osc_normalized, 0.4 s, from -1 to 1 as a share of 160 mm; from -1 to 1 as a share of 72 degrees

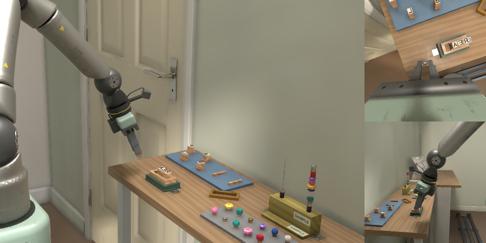R 504 205 79, 36 -9 -93, -25 -97 0, 17. Camera -218 -1070 622, 54 78 -30, 83 -56 3

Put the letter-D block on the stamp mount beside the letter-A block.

[0.061, -0.191, 0.043, 0.001, -0.001, -0.407, 0.78]
